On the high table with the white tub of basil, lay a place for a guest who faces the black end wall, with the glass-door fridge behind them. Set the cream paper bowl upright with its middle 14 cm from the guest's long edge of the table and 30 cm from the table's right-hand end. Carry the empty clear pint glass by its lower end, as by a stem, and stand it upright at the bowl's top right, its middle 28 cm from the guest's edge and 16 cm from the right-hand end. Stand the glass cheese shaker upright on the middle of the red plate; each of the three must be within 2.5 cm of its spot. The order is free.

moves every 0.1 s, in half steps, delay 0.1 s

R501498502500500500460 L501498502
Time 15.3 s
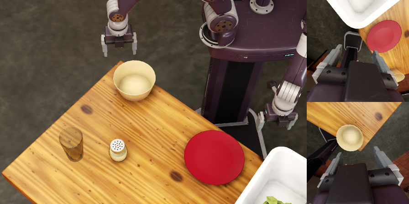C558 R478877534500600500401500490094e526769540 L614885461501600501401501490094e635778505

R498510504500502497460
R490528507500504493477
R480552510500506490500
R470572513502508486500
R468588514501510484500
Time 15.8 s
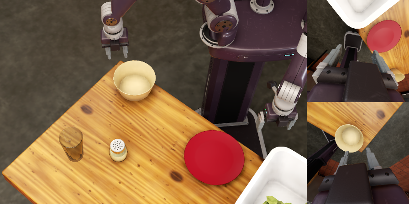C558 R474888535508600501401508494050e514778540 L614885461501600501401501490094e635778505

R469594516501510484500
R476596515499508486500 L504500502
R484596512500508487500
R496584508500506490500
R506562505501504492500
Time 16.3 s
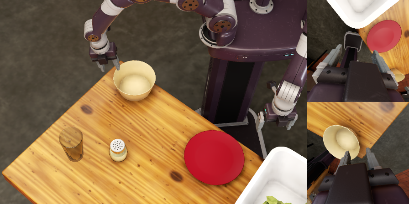C558 R468913538523597499403523501050e497801541 L614885461501600501401501490094e636778505

R510536503501502494500
hold
R503500500
hold
hold
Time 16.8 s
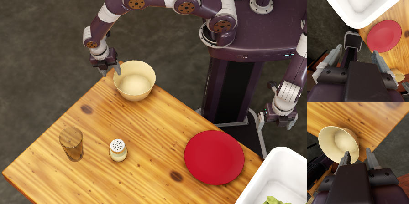C558 R469918538525597500403525502050e495806541 L614885461501600501401501490094e636778505

hold
hold
R502496503
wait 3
R507514502
R511530502
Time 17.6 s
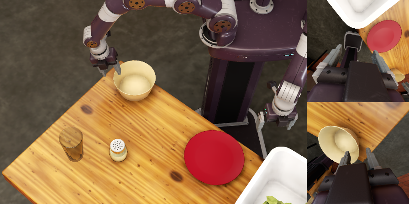C558 R469918539525597500403525502050e495806541 L614885461501600501401501490094e636778505

R516540501
R516544501498502501500
R513538500
R510528500
R506514501
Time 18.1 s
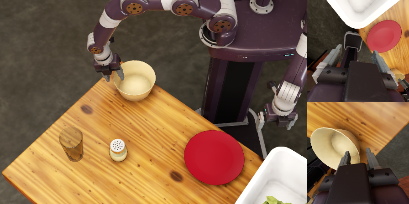C558 R472929538525597499403525503050e493813541 L614885461501600501401501490094e636778505

hold
hold
R504498502500500500460
R504498502500500500460
R501498502500500500460
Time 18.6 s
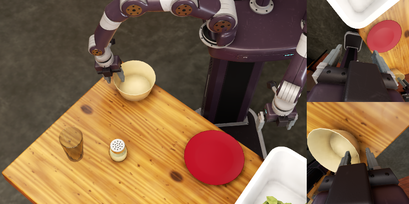C558 R472930539525597499403525503016e493814541 L614885461501600501401501490094e636778505

R501498502500500500483
hold
hold
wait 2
R503482500
R503464498
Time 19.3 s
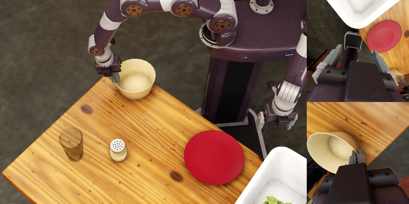C558 R472930539525597499403525503007e493813541 L614885461501600501401501490094e635778505

R512448483
R523440465
R536452438
R546472418
R550488410
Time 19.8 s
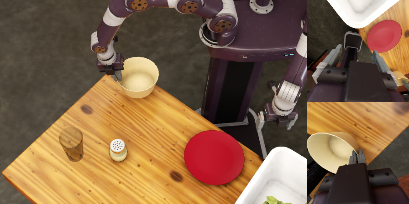C558 R478918528524597499403524503007e499801533 L614885462501600501401501490094e635778505

R550496410
R550502410
R549510413
R543530427
R533548447
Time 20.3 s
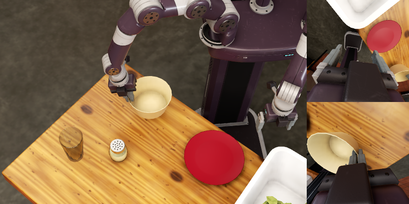C558 R490919504525597500403525503007e504802516 L614885461501600501401501490094e635778505

R518550471
R507540490
R500520500
R502506503
hold
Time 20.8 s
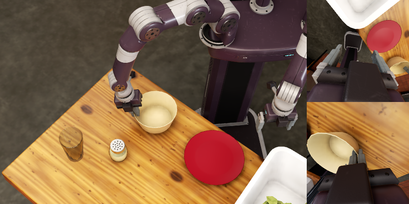C558 R493929499525597499403525503007e503809512 L614885461501600501401501490094e635778505

hold
hold
R501500502
R501504502
R501506502
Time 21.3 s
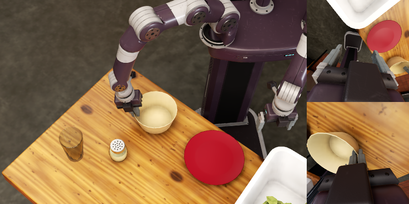C558 R493929499525597499403525503007e503810512 L614885461501600501401501490094e635778505

R502504503
R502498503
hold
hold
hold
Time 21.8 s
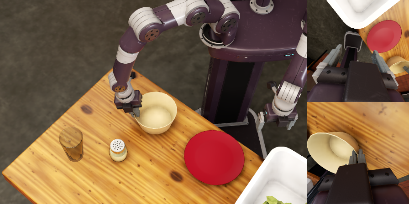C558 R493930499525597499403525503007e503810512 L614885461501600501401501490094e635778505

hold
hold
R501498502500500500533
hold
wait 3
R500490503
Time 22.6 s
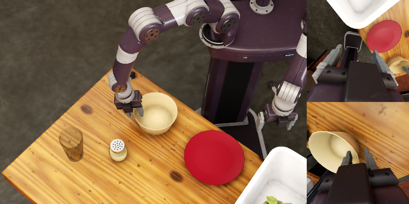C558 R493930499525597499403525503040e503810512 L614885461501600501401501490094e635778505

R498478504
R495466504
R491456502
R491456502
R492460503
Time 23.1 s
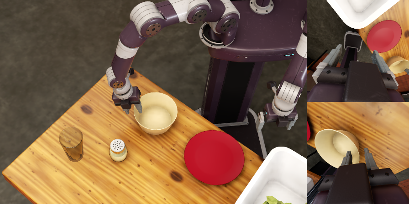C558 R491922499525597499403525503040e505803514 L614885461501600501401501490094e635778505

R494474502
hold
R501496502
hold
hold
hold
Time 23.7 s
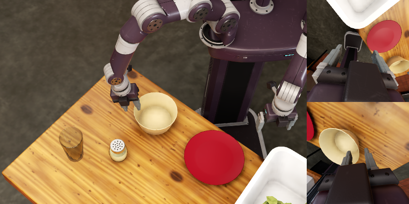C558 R490918499525597499403525503040e505801514 L614885461501600501401501490094e635778505

R502498503
hold
R502498503
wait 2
R495492484501498504540
R488484461502496509540
R481476434501494514540
R472470413499494518521
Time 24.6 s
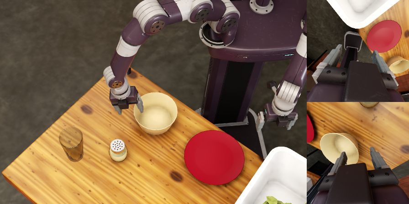C558 R487916491519598500402519501080e508800510 L614885461501600501401501490094e635778505

R468470404497496520500
R466474403497498520500
R468488404497500520500
R470504410496502518500
R480524440498504511500
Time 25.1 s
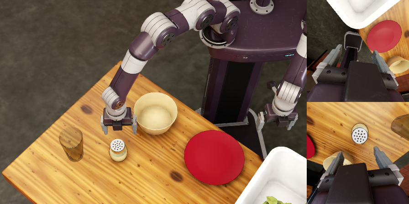C558 R478912465502600499400502499094e513804497 L614885461501600501401501490094e635778505

R494536475501506504500
R499526496
hold
hold
hold
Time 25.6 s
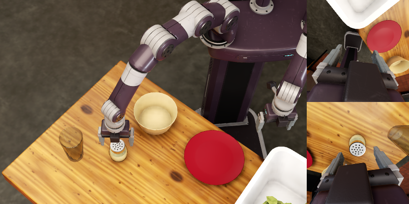C558 R477917461500600500400500502094e513810494 L614885461501600501401501490094e635778505

R503514500
R500534497500502500500
R500552497
R502562499
R501562502
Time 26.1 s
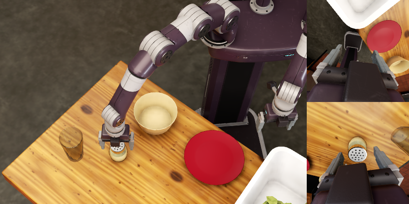C558 R477928460501600500400501503094e511819493 L614885461501600501401501490094e635778505

R501554502
R502542503
R502530503500500503500
R502514503
R501502502498500501500
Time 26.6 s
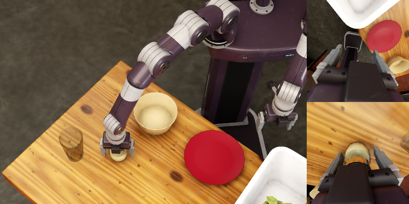C558 R477938460500600500400500503094e510828491 L614885461501600501401501490094e636778505

hold
hold
R502496503500500500460
R504496502500500500460
R503498500500500500460
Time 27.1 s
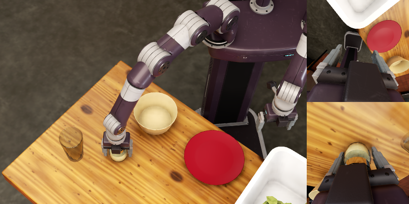C558 R477938460500600500400500503071e510828492 L614885461501600501401501490094e635778505

R501498502500500500490
R501494502500500500490
R501482502500500500490
R504464502
R520440503
R541428504
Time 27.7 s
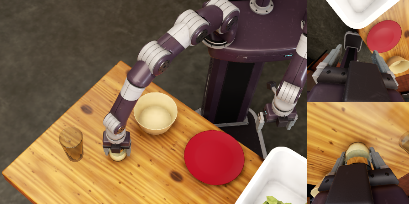C558 R477934460500600500400500503070e512821492 L614885461501600501401501490094e636778505

R570440503
R591462501
R604482502
R607494502
R607498502
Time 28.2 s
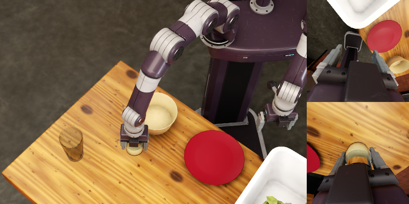C558 R498923460499600500400499503070e524806489 L614885461501600501401501490094e635778505

R607496502
R608496504
R608496504
R610498502
R608498501
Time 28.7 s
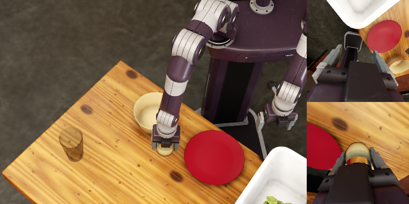C558 R526923459499600500400499503070e540801483 L614885461501600501401501490094e635778505

R608496501
R607498502
R607502502
R605508503
R590526502
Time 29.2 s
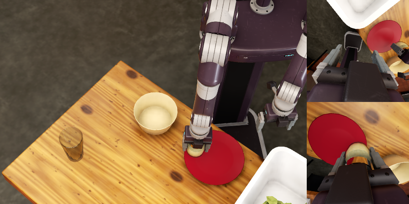C558 R555924459499600500400499503070e560800479 L614885461501600501401501490094e635778505

R570544503
R541546501
R517538502
R504520502
hold
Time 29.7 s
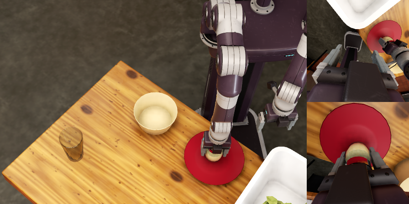C558 R567935459500600501400500503070e567809475 L614885461501600501401501490094e635778505

R501498502498500501500
hold
hold
hold
R501500502
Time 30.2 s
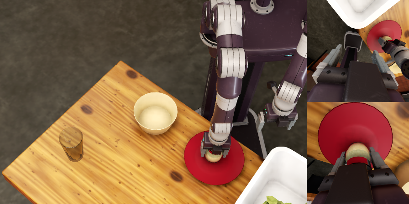C558 R567935459500600500400500503070e567809475 L614885461501600501401501490094e635778505

R501506502
R502508503
R502508503
R501496502
hold
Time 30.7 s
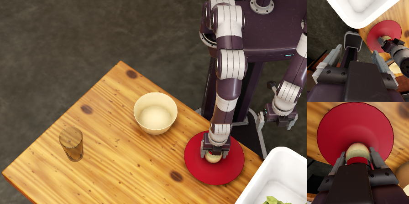C558 R567936459500600500400500503070e567811475 L614885461501600501401501490094e635778505

R501498502
hold
hold
hold
R502498503500500500523
hold
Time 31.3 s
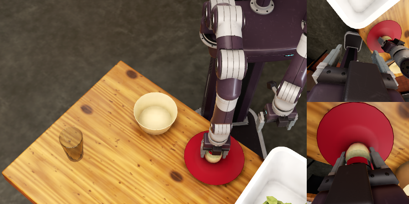C558 R567936459500600500400500503072e567811475 L614885461501600501401501490094e635778505

hold
hold
R501496502
R500480503
R500460503
R502434503
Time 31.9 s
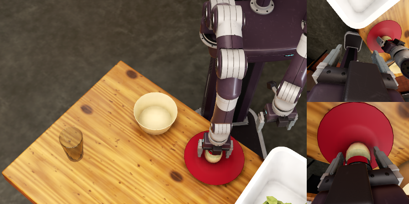C558 R567934459500600500400500503093e567807476 L614885461501600501401501490094e635778505

R502416503
R502422503
R502438503
R501464502
hold
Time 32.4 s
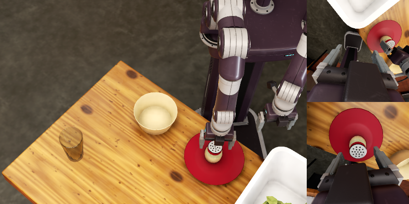C558 R567916459500600499400500503093e567792484 L614885461501600501401501490094e635778505

hold
hold
R500478503496498501500
R491456504488498501500
R460448510484504502500
